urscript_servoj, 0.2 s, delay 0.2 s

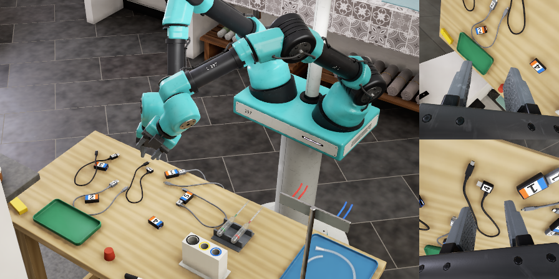R joints -5 42 112 -48 33 17, 623 -222 87, 7 -6 -100, -50 86 -9, 41. L joints -25 54 69 11 41 36, 744 -106 242, 20 -55 -81, -28 76 -59, 45. Camera 1722 921 1362, -61 -50 -61, -63 77 0
servoj([-0.0925, 0.7362, 1.9619, -0.8349, 0.5703, 0.2958]) # right
rq_move(143) # right
servoj([-0.4436, 0.9373, 1.2129, 0.1956, 0.7081, 0.6319]) # left
rq_move(132) # left

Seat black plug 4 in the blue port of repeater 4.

servoj([-0.0606, 0.7858, 1.8977, -0.6693, 0.5935, 0.6935]) # right
